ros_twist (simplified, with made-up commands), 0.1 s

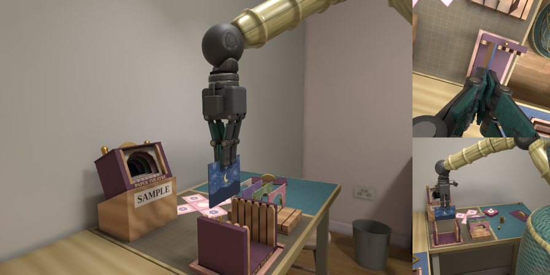R 753 197 215, -1 0 -100, -97 23 0, 1. Camera 578 709 317, 39 -91 -11, -92 -39 -3

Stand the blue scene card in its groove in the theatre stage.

twist: {linear: {x: 0.012, y: 0.005, z: -0.050}, angular: {x: 0.00, y: 0.00, z: 0.00}}
gripper: {position: 0.000}
